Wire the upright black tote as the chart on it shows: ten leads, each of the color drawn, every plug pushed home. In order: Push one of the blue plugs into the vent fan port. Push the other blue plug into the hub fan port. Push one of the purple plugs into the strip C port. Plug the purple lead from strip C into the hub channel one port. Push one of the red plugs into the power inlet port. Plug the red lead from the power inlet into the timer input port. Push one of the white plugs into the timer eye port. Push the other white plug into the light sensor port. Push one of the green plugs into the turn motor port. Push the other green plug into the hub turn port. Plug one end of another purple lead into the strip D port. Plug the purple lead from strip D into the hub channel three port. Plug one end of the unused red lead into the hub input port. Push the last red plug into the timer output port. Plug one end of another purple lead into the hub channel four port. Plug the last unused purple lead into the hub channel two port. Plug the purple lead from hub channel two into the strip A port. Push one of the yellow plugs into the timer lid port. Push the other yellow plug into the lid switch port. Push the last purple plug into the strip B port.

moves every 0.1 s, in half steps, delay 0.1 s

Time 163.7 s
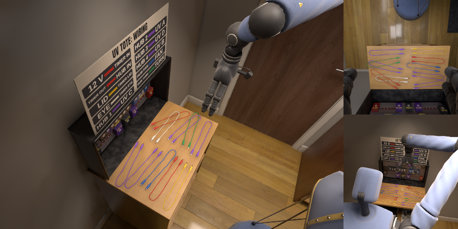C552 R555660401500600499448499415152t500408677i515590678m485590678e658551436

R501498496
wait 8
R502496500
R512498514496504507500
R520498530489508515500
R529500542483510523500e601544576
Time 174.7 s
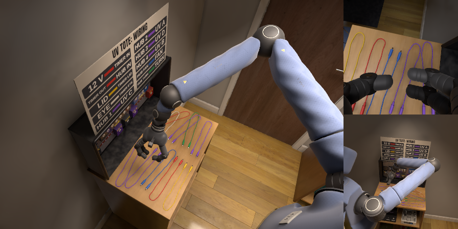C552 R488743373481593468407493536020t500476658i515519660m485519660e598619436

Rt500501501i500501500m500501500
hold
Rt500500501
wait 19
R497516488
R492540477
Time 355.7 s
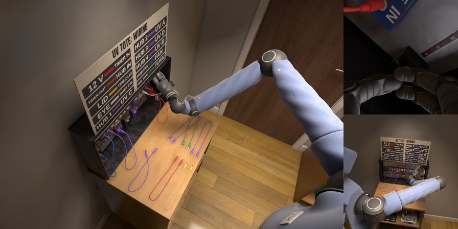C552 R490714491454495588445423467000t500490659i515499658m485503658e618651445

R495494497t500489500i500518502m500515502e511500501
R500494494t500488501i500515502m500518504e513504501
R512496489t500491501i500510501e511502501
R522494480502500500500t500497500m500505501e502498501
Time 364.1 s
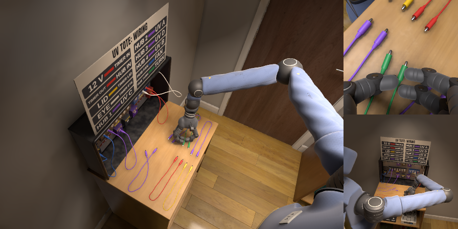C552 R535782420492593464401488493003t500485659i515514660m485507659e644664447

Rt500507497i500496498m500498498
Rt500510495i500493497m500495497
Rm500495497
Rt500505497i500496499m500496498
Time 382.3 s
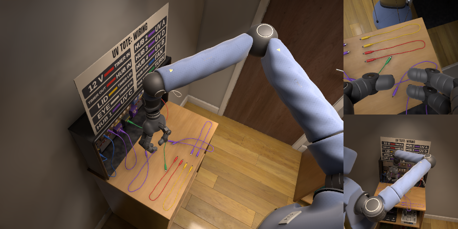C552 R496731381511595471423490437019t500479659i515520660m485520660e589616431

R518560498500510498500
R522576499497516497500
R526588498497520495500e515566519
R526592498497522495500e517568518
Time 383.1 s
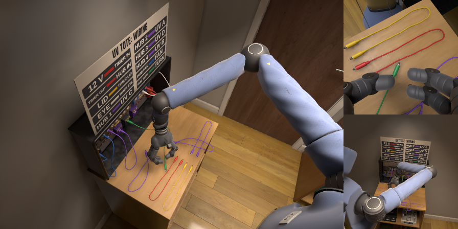C552 R506766381511593464409494458019t500479659i515520660m485520660e593640438

R516556496
R514538497
R506518499
hold
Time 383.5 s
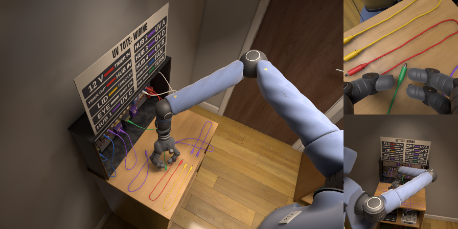C552 R510778381510592463408494461019t500479659i515520660m485520660e595649439

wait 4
R500496498
hold
hold
R501498498
hold
hold
R500502498t500503498i500498499m500498499
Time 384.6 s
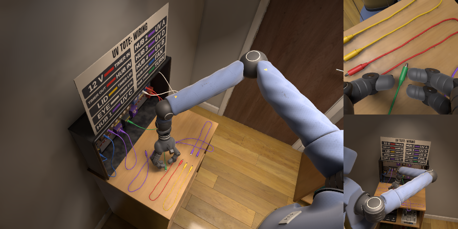C552 R510778381510592463408494461019t500479659i515520660m485520660e596650439

R497506497502498500500t500502500i500498500m500498500
R497510497t500503498i500498499m500497499
R499508496t500506497i500495498m500495498
R500508498t500501500i500499500m500499500
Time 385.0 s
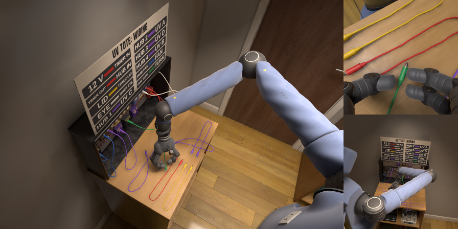C552 R509780381510593464409495460015t500481658i515518659m485518659e594651438

R500508498t500503499i500497499m500497499
R500508498t500497503i500502502m500502502
R499508496t500497502
R499508496
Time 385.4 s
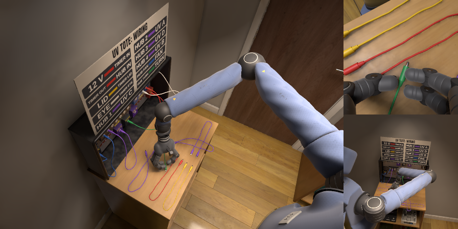C552 R509782381510593464409495460009t500484657i515516659m485516659e594652438

R501496498
Rm500503503
Rm500503502
Rm500501501
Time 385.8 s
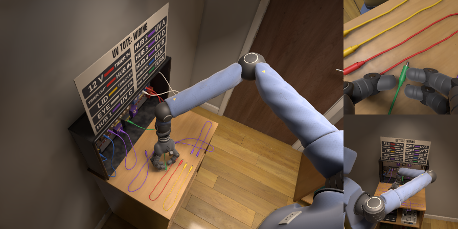C552 R509782381510593464409495460014t500481659i515517660m485517660e594652438

hold
hold
Rt500505500i500496500m500497501
Ri500495500m500495500
Rt500505500i500495500
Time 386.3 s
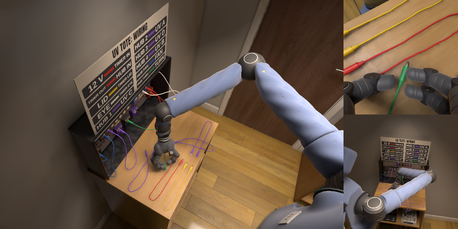C552 R509782381510593464409495460013t500482659i515517660m485517660e594652438

Rt500504500i500495500m500495500
Rt500503500i500495500m500496500
Rt500504500i500495500m500496500
R499500496t500499499m500496500
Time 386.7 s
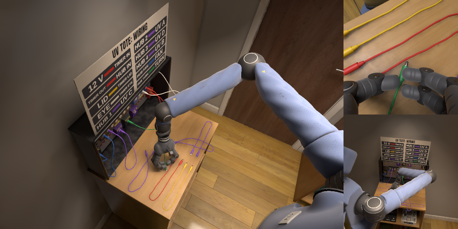C552 R509782381510593464409495460001t500487659i515510660m485511660e594652438

Rt500502498i500499499m500498499
Rt500506495i500497497m500496497
Rt500510494i500495496m500495497
Rt500507496i500497498m500496498
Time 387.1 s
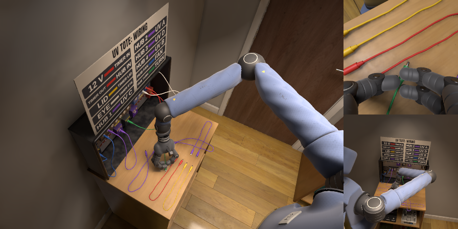C552 R509782381510593464409495460000t500488658i515507659m485509659e594653438

Rt500503499i500499501m500497500
Rt500502499i500500501m500498500
Rt500502499
Rm500497500
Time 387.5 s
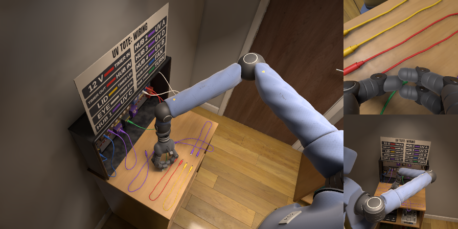C552 R509782381510593464409495460000t500491657i515505658m485508658e594653438

R501496498t500503499
R501490498
R500482498
R500472498
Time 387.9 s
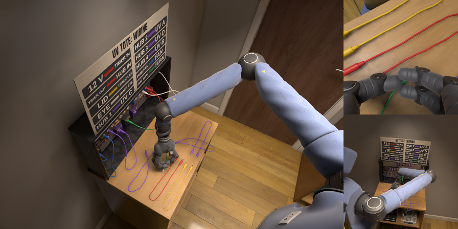C552 R509782381510593464409495460000t500491658i515505658m485508659e594652438

R500462498
R500456498
R501454498
R501470496
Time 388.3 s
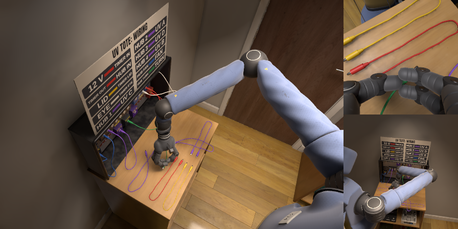C552 R509774381510593464409494460000t500491658i515505658m485508659e596648439

hold
hold
R500498498
R500492498
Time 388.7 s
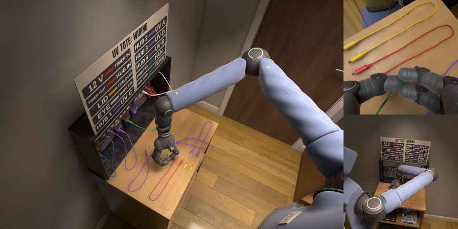C552 R509771381510593464409495460000t500491658i515505658m485508659e596647439

R501472498502502500500e505484503
R500450498504508501500e516468506
R496428501513522503500e529456509
R490416509522536507500
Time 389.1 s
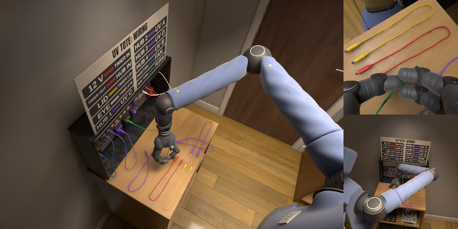C552 R509766381509593465408495462000t500491658i515505658m485508659e598643440

R478418526525548510500t500504498i500498500
R463434542526556514500t500505497i500497499m500496498
R455448550527562518500t500506496i500496498m500495497e526474504
R451456551526564520500t500507496i500496498m500493497e519480503
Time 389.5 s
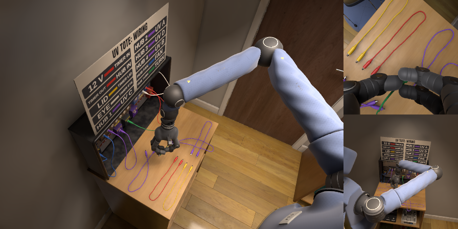C552 R504750387493598481401492494000t500491658i515505659m485508660e606634441

R453462551523562525500t500505497i500497499m500495498e517490504
R455464550520562530500t500503498i500499500m500497499e517494504
R455464550519562534500i500500501
R453464553515560537500t500502499
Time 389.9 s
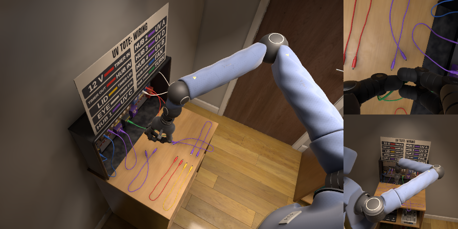C552 R493742400473596505411473537000t500491658i515504659m485508660e609630442

R448466556512558540500
R446474555510554541500e494520501
R451490545508540533500
R461504532506526523500e495544503
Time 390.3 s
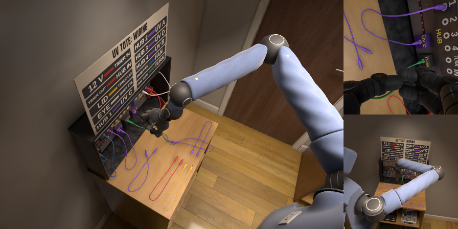C552 R482735413455584529445448566000t500491659i515504659m485508660e609632442

R466510527503520520500e504586509
R465510525503518520500e511616510
R459520533504514516500e503606503
R445534543502510510500
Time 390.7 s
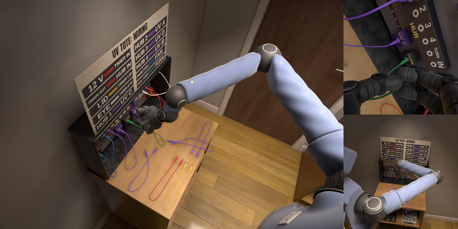C552 R474736420449577539466440573000t500491659i515504659m485507660e608647443

R442538541501506506500
R454530532
R471516517
R489506505502498501500
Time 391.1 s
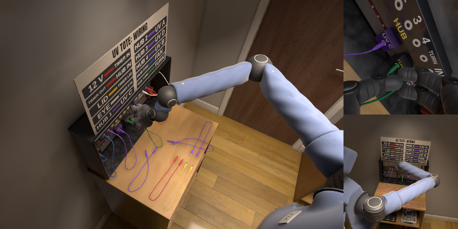C552 R463742429448574542473439574000t500491659i515504659m485507660e604658441

R500502498
hold
hold
hold
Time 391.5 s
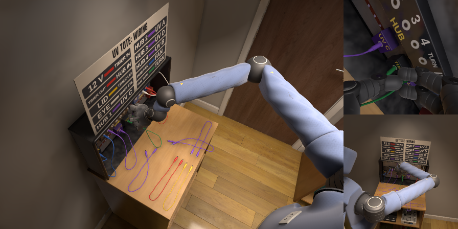C552 R462743431447573542473438574000t500491659i515504659m485508660e604659441

hold
R499498494
hold
R501498496
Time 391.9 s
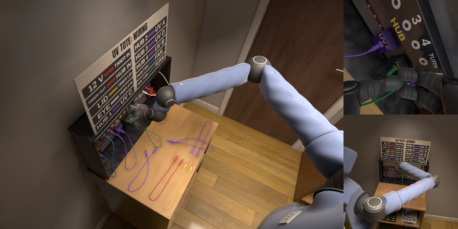C552 R461744430447573542473438573000t500491659i515504659m485508660e604659441

hold
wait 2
R496496501
R493494504502498500500
R491494504
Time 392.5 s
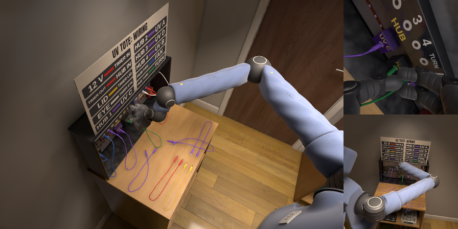C552 R461744430447573542473438573000t500491659i515504659m485507660e604659441

R492496502e496494499
R494498500e495498497
R494496500
R492496502
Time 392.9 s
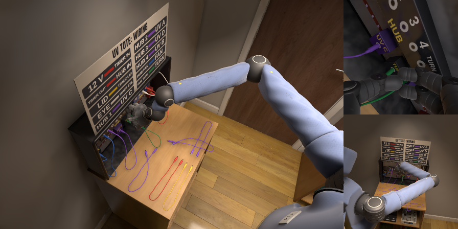C552 R460744432447573542472437573000t500491659i515504659m485507660e603658441

R492496502
R500496498t500503498
R501496496i500501500m500498499
hold
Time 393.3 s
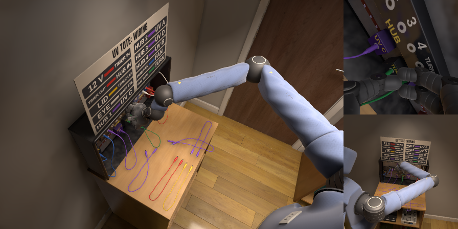C552 R459743432447573542472437573000t500491659i515504659m485507660e603658441

hold
Ri500499500
hold
hold
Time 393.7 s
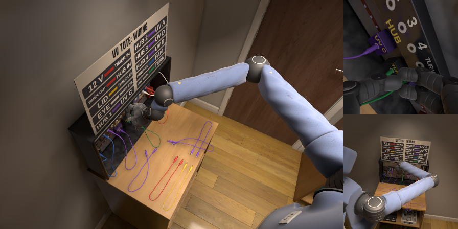C552 R459744432447573542472437573000t500491659i515505659m485507660e603658441

R497494497
R491488496500502500500
R489484497
R491486496
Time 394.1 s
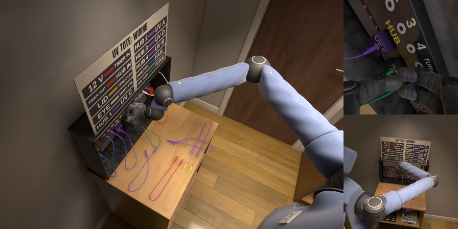C552 R458743432447573543472437573000t500491659i515504659m485507660e602658441

R495488495
R495490495m500498499
Rt500505497i500499499m500497498
hold
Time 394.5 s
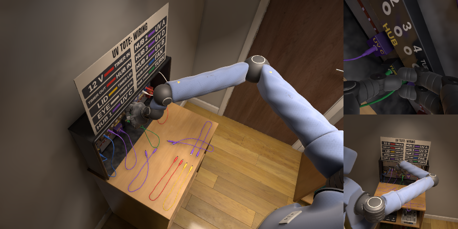C552 R458742432447573543473438573000t500490659i515504659m485507660e601658441

hold
R497490495501502504500t500506497i500498499m500496498
R498486490499506513500e520524505
R500484490497508519500t500507496i500497498m500495497e539552509
